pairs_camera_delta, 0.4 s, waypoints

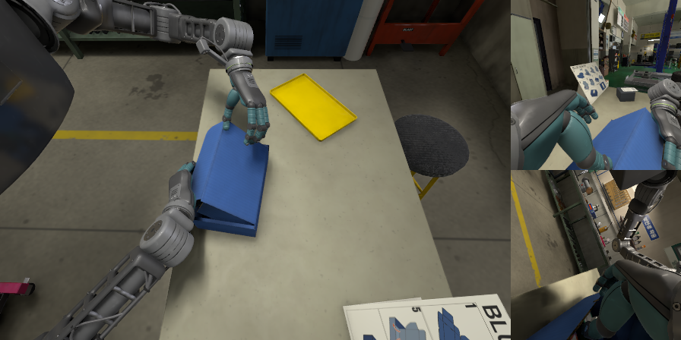R -151 43 651, 37 -3 93, -45 -88 15, 55, tips 15 11 124, 21 82 126, 4 82 125, -13 82 122. L -43 -92 582, -27 86 44, -69 -49 53, 68, tips 15 -5 124, 21 -88 125, 4 -88 125, -13 -89 121. Base. Camera 667, -2 -50 -87

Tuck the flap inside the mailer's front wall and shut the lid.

R: position x=+1 y=+0 z=+1 rotation rx=+0.2 ry=-0.5 rz=-0.1 thumb thumb_x=+0 thumb_y=+0 thumb_z=+0 middle middle_x=+0 middle_y=+0 middle_z=+0 ring ring_x=+0 ring_y=+0 ring_z=+0 | L: position x=-46 y=-3 z=+12 rotation rx=-1.9 ry=-10.8 rz=-8.3 grip=+1 thumb thumb_x=+0 thumb_y=+1 thumb_z=+0 index index_x=+0 index_y=+0 index_z=+0 middle middle_x=+0 middle_y=+0 middle_z=+0 ring ring_x=+0 ring_y=+0 ring_z=+0 | base forward=+0 left=+0 turn_left=+0.0
